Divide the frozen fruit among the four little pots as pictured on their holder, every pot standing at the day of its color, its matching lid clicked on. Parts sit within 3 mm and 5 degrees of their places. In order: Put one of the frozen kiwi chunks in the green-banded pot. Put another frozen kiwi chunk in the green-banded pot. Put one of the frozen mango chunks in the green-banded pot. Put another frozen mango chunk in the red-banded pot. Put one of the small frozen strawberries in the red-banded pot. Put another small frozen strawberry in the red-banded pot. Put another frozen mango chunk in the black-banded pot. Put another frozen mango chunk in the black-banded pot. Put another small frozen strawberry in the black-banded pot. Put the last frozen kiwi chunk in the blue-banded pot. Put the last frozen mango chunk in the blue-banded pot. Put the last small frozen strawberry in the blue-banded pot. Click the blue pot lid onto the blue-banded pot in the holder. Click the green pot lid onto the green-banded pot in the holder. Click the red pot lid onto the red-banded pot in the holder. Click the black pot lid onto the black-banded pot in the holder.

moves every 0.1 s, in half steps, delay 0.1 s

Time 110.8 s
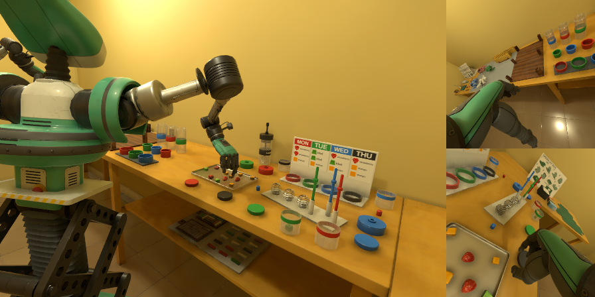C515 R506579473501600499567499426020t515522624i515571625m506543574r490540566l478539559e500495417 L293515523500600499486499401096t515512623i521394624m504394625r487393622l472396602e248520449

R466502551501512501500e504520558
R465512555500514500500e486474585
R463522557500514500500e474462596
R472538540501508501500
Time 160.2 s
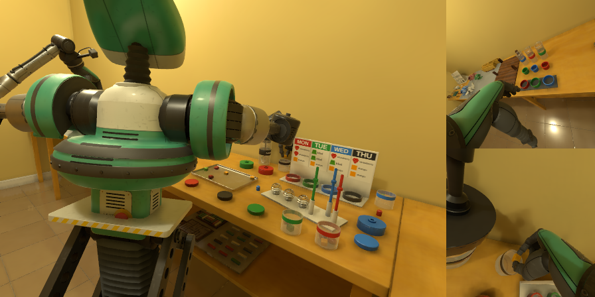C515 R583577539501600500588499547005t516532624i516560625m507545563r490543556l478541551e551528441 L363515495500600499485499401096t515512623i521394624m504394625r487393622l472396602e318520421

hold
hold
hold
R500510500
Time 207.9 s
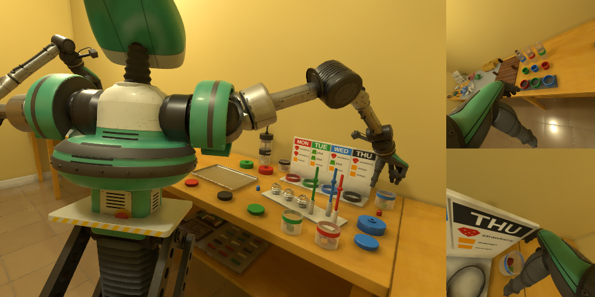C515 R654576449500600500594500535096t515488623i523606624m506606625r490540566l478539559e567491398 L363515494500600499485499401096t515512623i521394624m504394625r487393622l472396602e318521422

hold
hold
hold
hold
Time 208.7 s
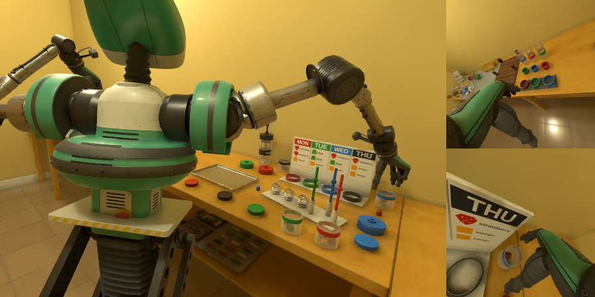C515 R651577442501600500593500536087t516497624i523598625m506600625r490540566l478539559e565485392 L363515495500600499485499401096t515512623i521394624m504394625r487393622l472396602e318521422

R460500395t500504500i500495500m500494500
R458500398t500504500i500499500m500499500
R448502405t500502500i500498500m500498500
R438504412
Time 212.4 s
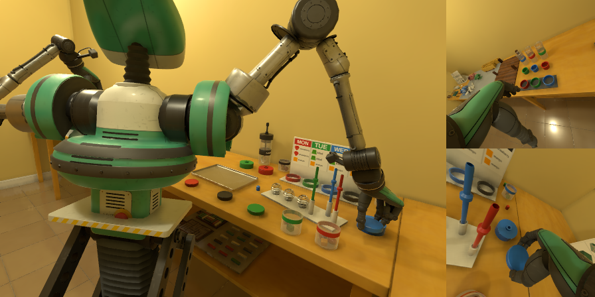C515 R603582388500600500594500534052t515514624i524581625m506581625r490541558l478541552e545460390 L363515495500600499485499401096t515512623i521394624m504394625r487393622l472396602e318521422

hold
hold
Rr499501499
R510504499500494500500
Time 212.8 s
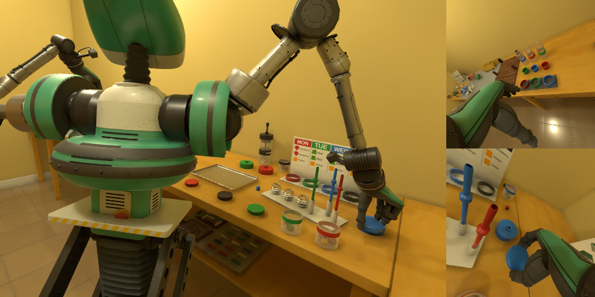C515 R603582388499600500594501534052t515514624i524581625m506581625r490542556l478542551e545460389 L363515495500600499485499401096t515512623i521394624m504394625r487393622l472396602e318521422

R528512494500486500500
R549506501499480499500
R569488516500478500500e518518479
R575464533
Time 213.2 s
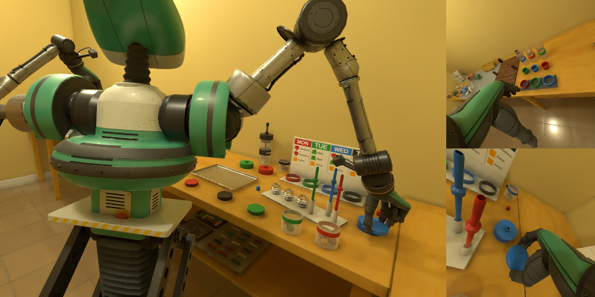C515 R611583389500600500589501545052t515514624i524581625m506581625r490542556l478542551e549464384 L363515495500600499485499401096t515512623i521394624m504394625r487393622l472396602e318521422

R568448548500502500500
R568450554499512499500
R579470548499520499500
R578486541501522499500
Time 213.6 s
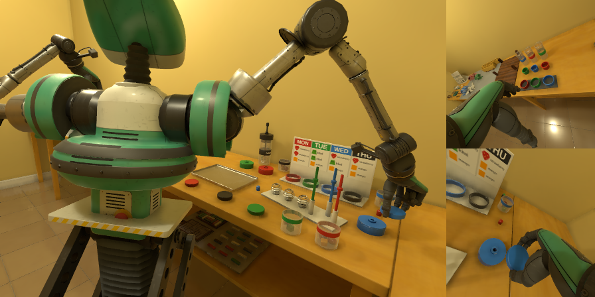C515 R627574398500600499590501543052t515514624i524581625m506581625r490542556l478542551e551465395 L362515495500600499485499401096t515512623i521394624m504394625r487393622l472396602e318521422

R562494537501516499500
R537494528501510499500
R513496513
hold
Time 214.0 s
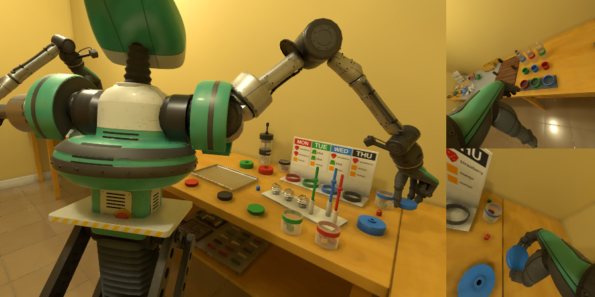C515 R638573405500600500594501533052t515514624i524581625m506581625r490542556l478542551e553469403 L363515495500600499485499401096t515512623i521394624m504394625r487393622l472396602e318521422

hold
hold
hold
hold
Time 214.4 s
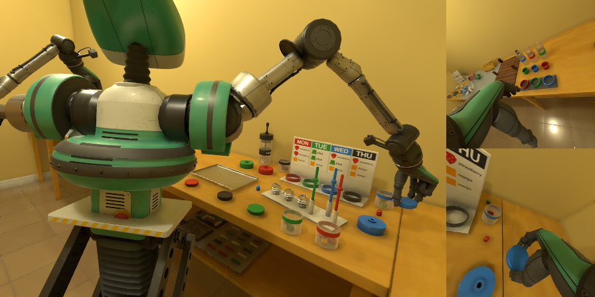C515 R638573405500600500594500533052t515514624i524581625m506581625r490542556l478542551e553469403 L363515495500600499485499401096t515512623i521394624m504394625r487393622l472396602e318521422

hold
R499500499
hold
hold
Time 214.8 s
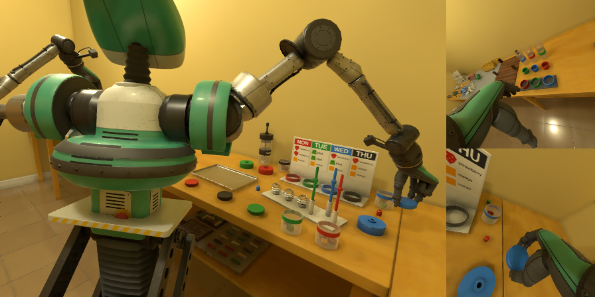C515 R638573405500600500595500533052t515514624i524581625m506581625r490542556l478542551e553469402 L363515495500600499485499401096t515512623i521394624m504394625r487393622l472396602e318521422

hold
B503501500
B510503501
B520507503
B529510504
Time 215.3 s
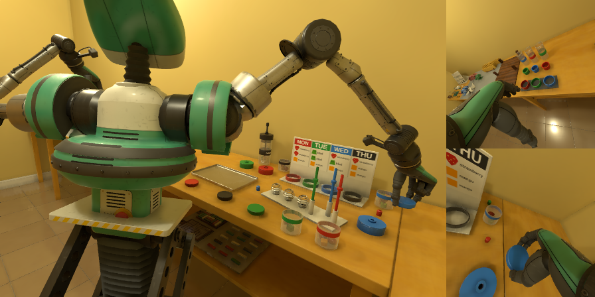C515 R638573409500600500594500533052t515514624i524581625m506581625r490542556l478542551e553469407 L362514497500600500485500401096t515512623i521394624m504394625r487393622l472396602e317521426

B534512504
B534512503
B529510503
B520507503
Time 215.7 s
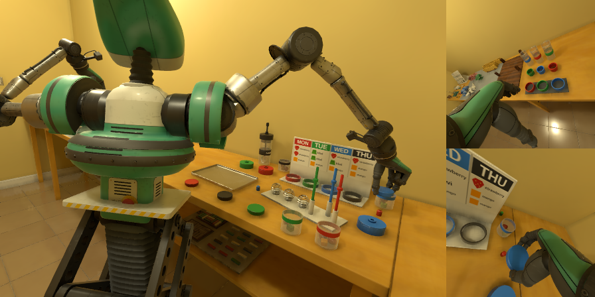C515 R634573428500600499594500534052t515514624i524581625m506581625r490542556l478542551e550469423 L357516514500600499486499401096t515512623i521394624m504394625r487393622l472396602e314521439

R503500492 B510504502
hold
hold
hold
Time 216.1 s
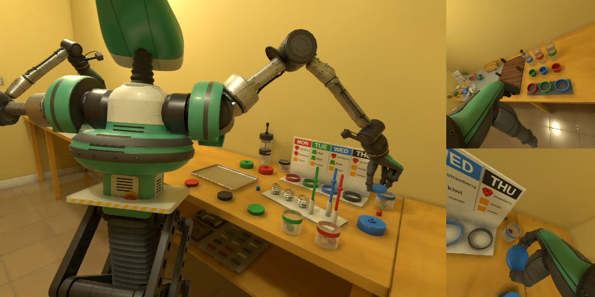C515 R634573430500600500594500534052t515514624i524581625m506581625r490542556l478542551e549469426 L357515515500600499486499401096t515512623i521394624m504394625r487393622l472396602e313521441

hold
hold
hold
hold
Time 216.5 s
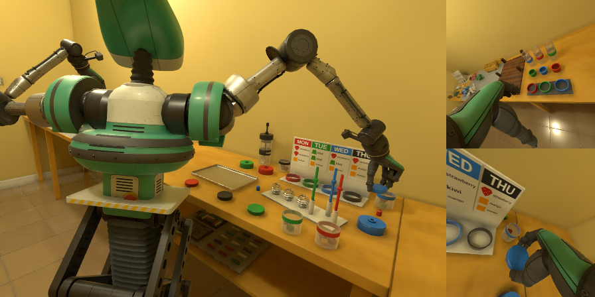C515 R634573430500600500594500534052t515514624i524581625m506581625r490542556l478542551e549469426 L357515515500600499487499401096t515512623i521394624m504394625r487393622l472396602e313521441

hold
R520500514500504500500
R541500530500506500500
R559502545500510500500
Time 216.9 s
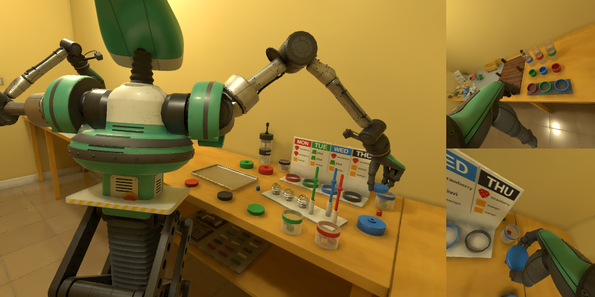C515 R637573432500600500595500533052t515514624i524581625m506581625r490542556l478542551e550470428 L356515515500600499487499401096t515512623i521394624m504394625r487393622l472396602e313521441

R572502552500512500500
R573504554500514500500
R569508550500514500500
R548518534
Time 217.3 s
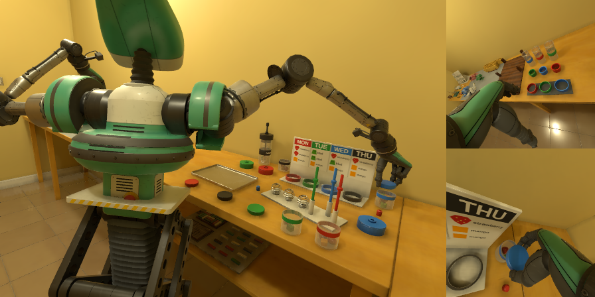C515 R654573444500600499597501523052t515514624i524581625m506581625r490542556l478542551e555489444 L357515515500600499486499401096t515512623i521394624m504394625r487393622l472396602e313521441

R524528518501504499500
R510520507
hold
hold
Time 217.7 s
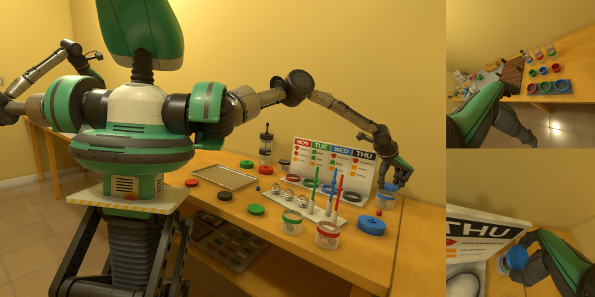C515 R657577446500600500598500521052t515514624i524581625m506581625r490542556l478542551e557494444 L357515515500600499486499401096t515512623i521394624m504394625r487393622l472396602e313521441

hold
R497506500
R494514500
R496516499
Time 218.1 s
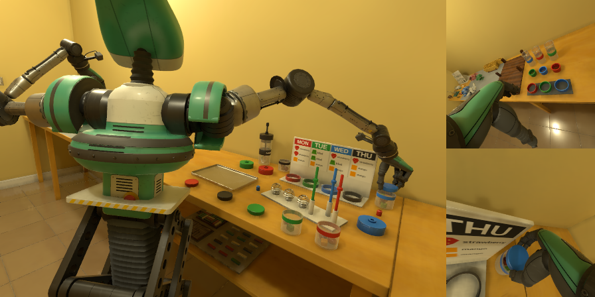C515 R656579446500600500598500521052t515514624i524581625m506581625r490542556l478542551e557494444 L357515515500600499487499401096t515512623i521394624m504394625r487393622l472396602e313521441

R499516499
R500516500
R500516500
R500516500
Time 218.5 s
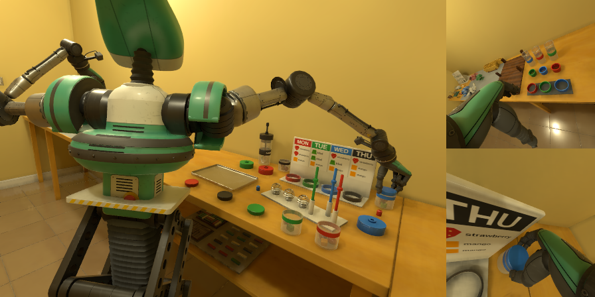C515 R656582446500600500598500521052t515514624i524581625m506580625r490542556l478542551e558496444 L357515515500600499486499401096t515512623i521394624m504394625r487393622l472396602e313521441

R500520500
R500530500
R499536499499500501500
R500536497
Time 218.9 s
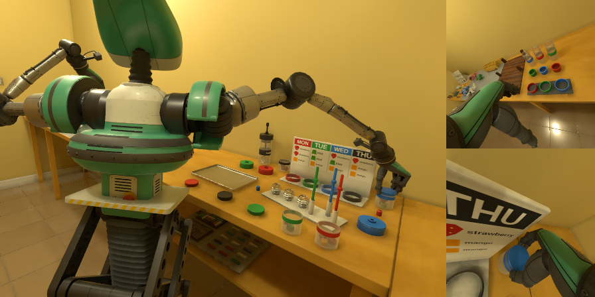C515 R656583446502600500598498521051t515514624i523581625m506580624r490542556l478542551e559497443 L356515515500600499486499401096t515512623i521394624m504394625r487393622l472396602e313521441

hold
hold
R499532499
R499518499
R499504499
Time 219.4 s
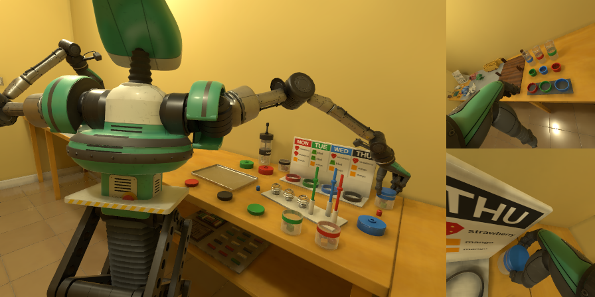C515 R656583446502600500598498521051t515514624i523581625m506580624r490542556l478542551e558497444 L356515515500600499486499401096t515512623i521394624m504394625r487393622l472396602e313521441

R501488499
R500474500
R497476500
hold
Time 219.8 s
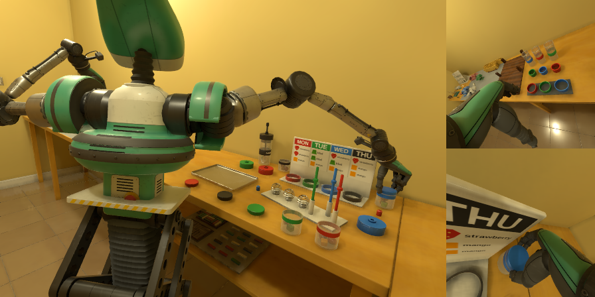C515 R657580447500600500598500521052t515514624i523580625m506580624r490542556l478542551e557494444 L357515515500600499487499401096t515512623i521394624m504394625r487393622l472396602e313521441

hold
R503498500
hold
hold
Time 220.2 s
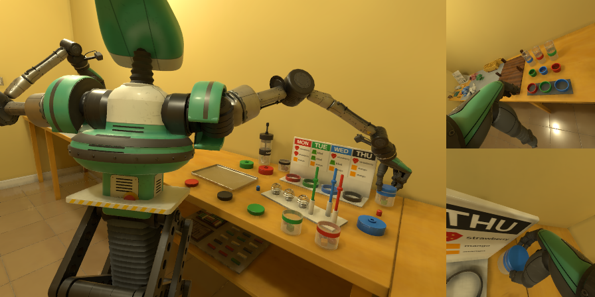C515 R656579446500600500598500521052t515514624i523580625m506580624r490542556l478542551e557494444 L357515515500600499487499401096t515512623i521394624m504394625r487393622l472396602e313521441

hold
hold
R499474499
R496446493
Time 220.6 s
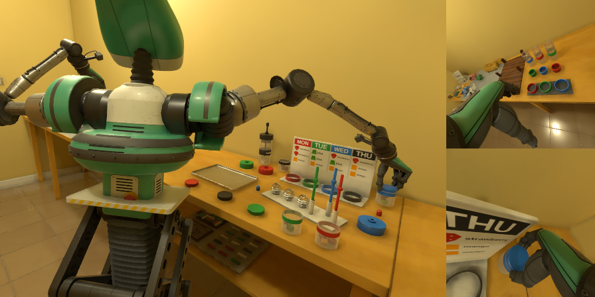C515 R656579446500600499598500521052t515514624i523580625m506580624r490542556l478542551e557493445 L357515515500600499487499401096t515512623i521394624m504394625r487393622l472396602e313521441

R487428479500508500500
R479426465500516500500
R477438463500516500500
R482456467500514500500
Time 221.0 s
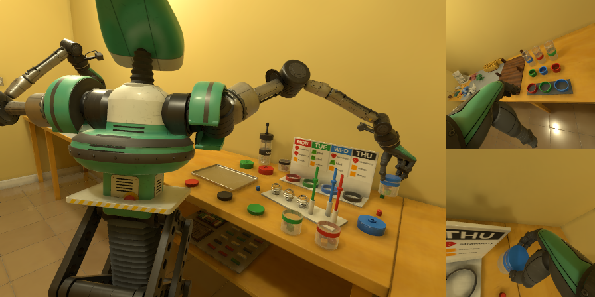C515 R653564441501600500599499514052t515514624i523580625m506580624r490542556l478542551e551484447 L357515515500600499487499401096t515512623i521394624m504394625r487393622l472396602e313521441

R490478482
R497492494
hold
hold
